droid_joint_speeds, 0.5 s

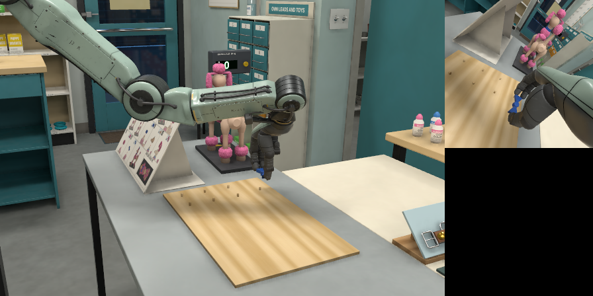R joints 24 43 57 36 -109 -100, 663 -138 882, 0 -1 -100, 8 100 -1, 48, tips 19 22 149, 31 89 150, 8 89 150, -14 50 72. Torso joints 653. Camera 206 -1209 1327, 29 90 -32, 95 -30 0

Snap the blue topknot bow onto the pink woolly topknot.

[-0.31, -0.03, 0.50, 0.00, 0.21, 1.07, 0.71, 0.000, 0.000, 0.000, 0.000, 0.000, 0.000, 0.000, 0.000, 0.000, 0.000, 0.002, -0.005, 0.000]
